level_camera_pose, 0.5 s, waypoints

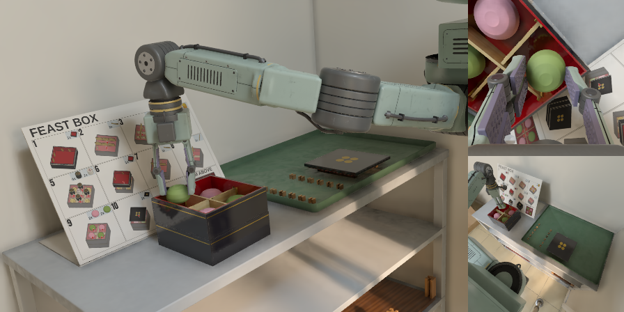R -148 329 985, 0 100 0, -100 0 -1, 44. Base. Camera 458, -3 28 96, 100 10 0
R463582496500600500400500499044 B500500500

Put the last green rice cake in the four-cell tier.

R463591496500600500400500499049
